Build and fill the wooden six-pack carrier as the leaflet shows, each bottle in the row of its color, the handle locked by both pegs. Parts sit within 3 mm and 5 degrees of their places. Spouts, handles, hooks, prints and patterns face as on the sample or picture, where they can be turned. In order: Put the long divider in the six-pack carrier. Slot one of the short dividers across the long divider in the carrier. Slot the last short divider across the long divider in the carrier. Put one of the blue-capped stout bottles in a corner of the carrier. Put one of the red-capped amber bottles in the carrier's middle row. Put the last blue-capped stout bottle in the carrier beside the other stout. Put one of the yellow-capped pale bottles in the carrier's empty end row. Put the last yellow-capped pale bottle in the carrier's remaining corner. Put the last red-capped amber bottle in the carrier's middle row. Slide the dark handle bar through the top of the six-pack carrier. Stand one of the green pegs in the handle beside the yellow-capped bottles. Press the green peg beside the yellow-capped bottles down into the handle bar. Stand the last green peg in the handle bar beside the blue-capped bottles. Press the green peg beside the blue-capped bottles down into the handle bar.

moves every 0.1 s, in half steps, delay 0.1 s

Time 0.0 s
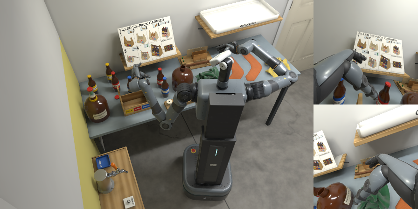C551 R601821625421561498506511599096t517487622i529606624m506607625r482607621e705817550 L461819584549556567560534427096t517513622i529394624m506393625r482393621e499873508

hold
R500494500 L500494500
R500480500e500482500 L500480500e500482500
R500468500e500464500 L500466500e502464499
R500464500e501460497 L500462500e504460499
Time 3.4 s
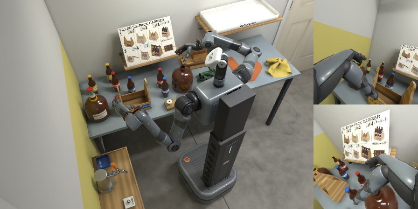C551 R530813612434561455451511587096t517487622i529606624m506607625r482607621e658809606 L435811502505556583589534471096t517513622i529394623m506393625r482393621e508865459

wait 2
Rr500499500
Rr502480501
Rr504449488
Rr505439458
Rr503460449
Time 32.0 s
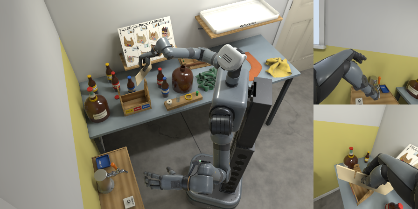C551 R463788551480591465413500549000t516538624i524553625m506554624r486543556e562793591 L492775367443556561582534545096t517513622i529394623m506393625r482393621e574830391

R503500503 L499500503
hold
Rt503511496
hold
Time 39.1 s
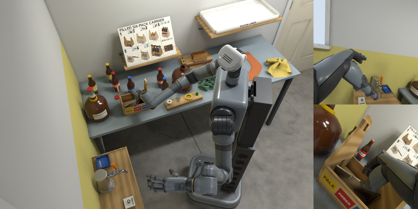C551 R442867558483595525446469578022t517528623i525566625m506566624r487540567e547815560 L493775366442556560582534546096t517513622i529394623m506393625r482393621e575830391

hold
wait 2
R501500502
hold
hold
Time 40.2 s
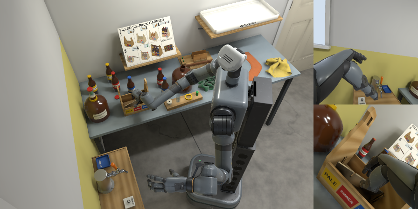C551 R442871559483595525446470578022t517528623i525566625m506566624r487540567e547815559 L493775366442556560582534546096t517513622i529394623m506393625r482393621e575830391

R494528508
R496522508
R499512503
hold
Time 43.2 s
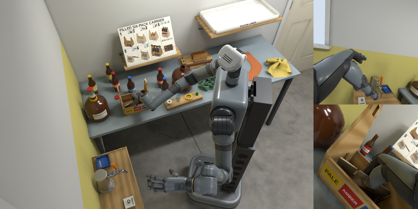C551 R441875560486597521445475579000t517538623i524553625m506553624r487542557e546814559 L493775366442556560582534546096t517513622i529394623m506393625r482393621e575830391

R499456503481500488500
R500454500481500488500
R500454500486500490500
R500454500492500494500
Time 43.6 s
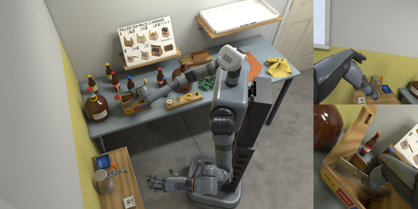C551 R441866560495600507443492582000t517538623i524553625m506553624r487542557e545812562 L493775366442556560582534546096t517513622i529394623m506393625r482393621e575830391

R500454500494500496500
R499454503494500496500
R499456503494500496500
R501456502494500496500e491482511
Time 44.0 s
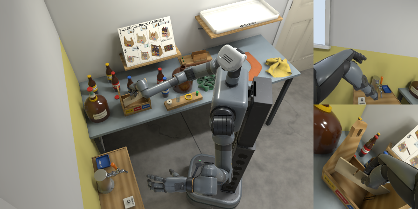C551 R441856560498600502443497582000t517538623i524553625m506553624r487542557e544809564 L493775366442556560582534546096t517513622i529394623m506393625r482393621e575830391

R500462500
R500470500
R503484501
R500492500
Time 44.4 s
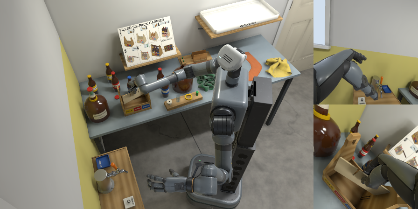C551 R441849560500600500443500582000t517538623i524553625m506553624r487542557e543807565 L493775366442556560582534546096t517513622i529394623m506393625r482393621e575830391

hold
hold
hold
R498502505500504500500
R494502508502508499500
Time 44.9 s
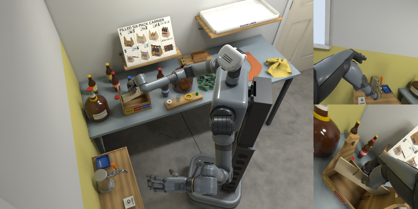C551 R441849560500600500443500582000t517538623i524553625m506553624r487542557e543807565 L493775366442556560582534546096t517513622i529394623m506393625r482393621e575830391

R492504513504514501500
R489506517505520502500
R493508511503524501500
R497506503502524499500
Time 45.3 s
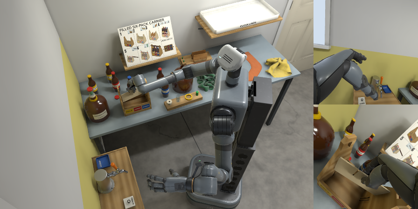C551 R439849563499600502452498587000t517538623i524553625m506553624r487542557e540806563 L493775366442556560582534546096t517513622i529394623m506393625r482393621e575830391

R500506500500520500500
R500506500500514500500
R500508500500510500500
R501510502500508500500
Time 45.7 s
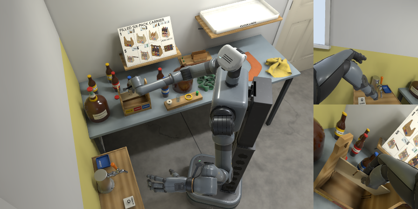C551 R439851563500600503465497594000t517538623i524553625m506553624r487542557e537805558 L493775366442556560582534546096t517513622i529394623m506393625r482393621e575830391

R500514500
R500514500
R502510499
hold
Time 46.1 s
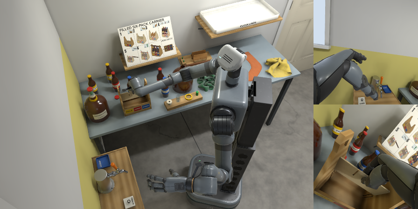C551 R439854564500600503468497595000t517538623i524553625m506553624r487542557e536805557 L493775366442556560582534546096t517513622i529394623m506393625r482393621e575830391

hold
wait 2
R501500502501500504500
R501504502504500505500
R500510500
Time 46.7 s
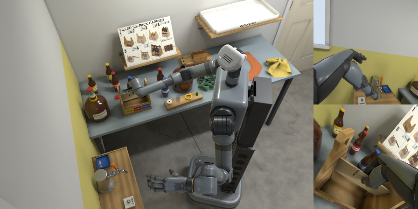C551 R439854564498600504468496595000t517538623i524553625m506553624r487542557e537806557 L493775366442556560582534546096t517513622i529394624m506393625r482393621e575830391

R500512500t503516494m500494497r500501499
R500516500
R500516500
R500514500
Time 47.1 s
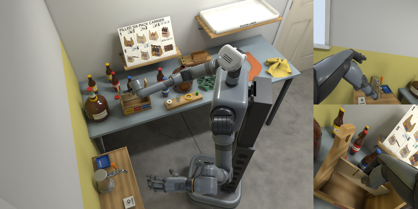C551 R439857564498600505468495595000t517538623i524553625m506553624r486543556e537807556 L493775366442556560582534546096t517513622i529394623m506393625r482393621e575830391

R500510500
R500506500
hold
hold
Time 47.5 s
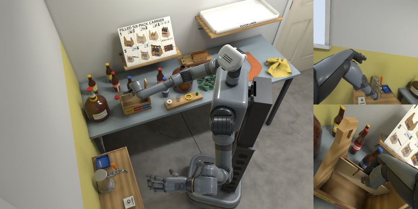C551 R439859564498600505468495595000t517538623i524553625m506553624r486543556e537807556 L493775366442556560582534546096t517513622i529394623m506393625r482393621e575830391

hold
hold
R502510499
R502522499
R502534499
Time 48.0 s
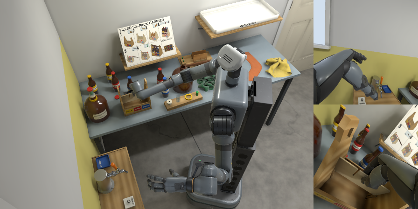C551 R439862564498600505468495595000t517538623i524553625m506553624r486543556e537808555 L493775366442556560582534546096t517513622i529394623m506393625r482393621e575830391

R499540498
R500544500502500499500
R502544499
R502538499
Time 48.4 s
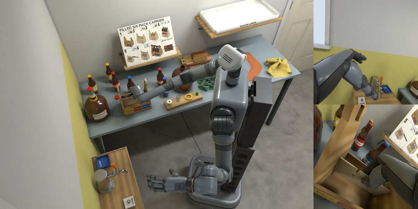C551 R439871564498600505468494595000t517538623i524553625m506553624r486543556e537809551 L493775366442556560582534546096t517513622i529394623m506393625r482393621e575830391

R500532500501500502500
R500524500
R500518500
R499510498
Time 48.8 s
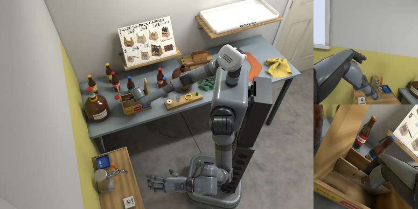C551 R439876564497600506468494595000t517538623i524553625m506553624r486543556e536809549 L493775366442556560582534546096t517513622i529394623m506393625r482393621e575830391

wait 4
Rt502508498i500495498m500497499
Rt500501500i500499500m500499500
Rt500499500i500501500m500501500
Rt500499500i500501500m500502500
Rt500498499i500502499m500502499
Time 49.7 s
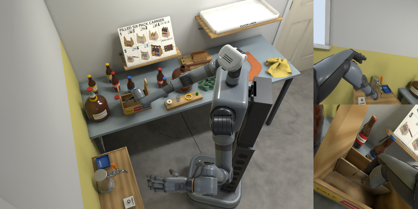C551 R439876564497600506468494595002t517536623i524554625m506555625r486543556e536809548 L493775366442556560582535546096t517513622i529394623m506393625r482393621e575830391

Rt500497500i500503500m500503500
Rt500491500i501512499m500509500r500499504
Rt500493501i501510500r500497506
Rt500496500r500497507
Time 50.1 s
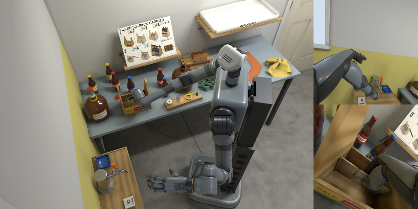C551 R439877563497600506468494595010t517532623i525559625m506559624r486543557e536809548 L493775366442556560582534546096t517513622i529394623m506393625r482393621e575830391

Ri500501500r500499505
Rr500500504
hold
Rr500500502
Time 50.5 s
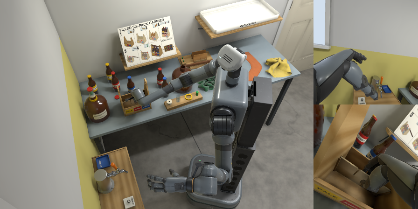C551 R439877563497600506468494595020t517529623i525565625m506565624r487540565e536809548 L493775366442556560582534546096t517513622i529394623m506393625r482393621e575830391

hold
hold
hold
R501486502
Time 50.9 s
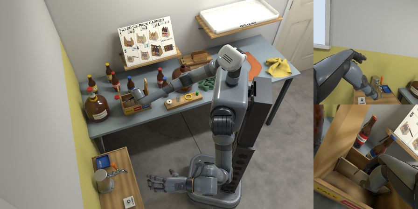C551 R439877563497600506468494595020t517529623i525565625m506565624r487540567e536809548 L493775366442556560582534546096t517513622i529394623m506393625r482393621e575830391

R501468502e504496524
R500442500
R500418500
R503400501
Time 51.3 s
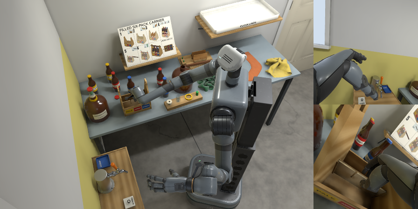C551 R439868563497600506468494595020t517528623i525565625m506565624r487540567e537808554 L493775366442556560582534546096t517513622i529394623m506393625r482393621e575830391

R503392501
R504388505
R509390514501500497500e497472533
R521398529501500496500
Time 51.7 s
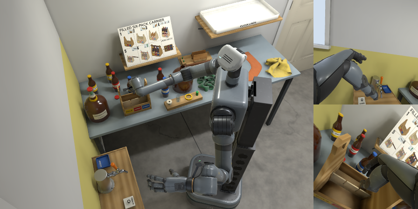C551 R439847564497600506468494595020t517528623i525565625m506565624r487540567e537806559 L493775366442556560582534546096t517513622i529394623m506393625r482393621e575830391

R533408546500500494500
R546432566501502491500
R557456580503502490500
R562480587502502489500
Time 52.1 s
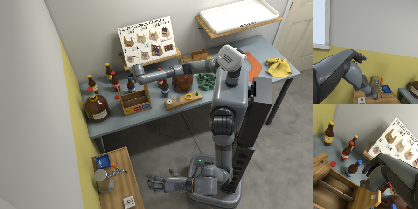C551 R448827576502600507469494595020t517528623i525565624m506565624r487540567e542801571 L493775366442556560582534546096t517513622i529394623m506393625r482393621e575830391

R563496590501502489500e551498554
R565504590501502489500
R567504589503504490500
R570504586503504490500
